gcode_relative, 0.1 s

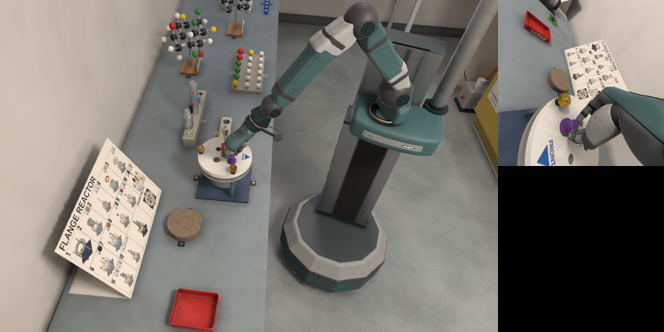R 389 -465 182, -12 -23 -96, 80 -59 4, 10, tips 15 30 124, 15 65 126, 7 45 63. Base. Camera 1263 -127 1173, -64 -20 -74, -35 93 5

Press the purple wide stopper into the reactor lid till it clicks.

G91 G1 X-1.1 Y-1.7 Z19.2 A0.2 B-0.5 C-1.0 S19.2
M100 (thumb) 0.0 -3.6 0.1
M100 (index) 0.0 2.8 0.1
M100 (middle) 0.0 -1.0 5.0
